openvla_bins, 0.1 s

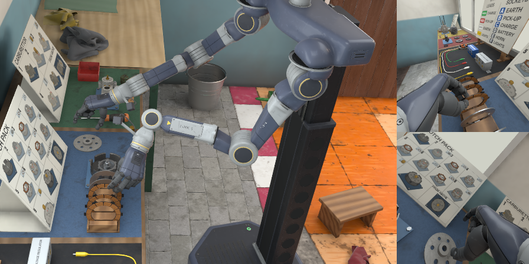R -409 -31 1919, -47 77 44, -84 -25 -47, 47, tips 15 4 124, 15 89 124, 6 44 74, -10 40 66, -21 39 60. L -265 166 1633, -58 69 44, -10 -59 80, 0, tips 15 -41 124, 24 -54 125, 6 -54 125, -10 -40 62, -21 -40 56. Base. Camera 1233, 10 -80 -59

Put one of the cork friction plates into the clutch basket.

128 128 128 128 128 128 126 128 128 128 128 128 128 128 128 128 128 128 128 128 128 128 134 116 121 130 128 128 0 128 128 128 128 128 128 128 128 128 128 128 127 128 128 127 128 128 128
